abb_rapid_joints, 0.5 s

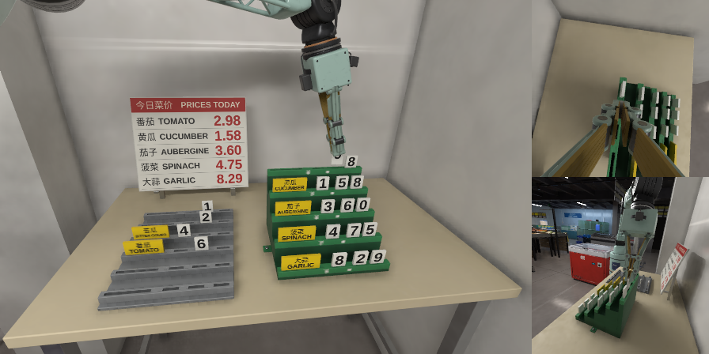R joints -25 55 41 -7 69 27, 1059 437 238, 28 0 -96, 0 -100 0, 5. Torso joints 24. Base. Camera 783 -219 456, 11 90 -41, 99 -12 1
MoveAbsJ [-25.0,55.5,41.4,-7.2,68.7,26.9], vmax, fine, tool0;
g_MoveTo 4.6;
Set_torso [23.9];
Set_base [0.0,0.0,0.0];

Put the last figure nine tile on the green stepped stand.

MoveAbsJ [-25.1,56.0,42.0,-7.4,67.9,26.7], vmax, fine, tool0;
g_MoveTo 0.0;
Set_base [0.1,0.0,0.0];
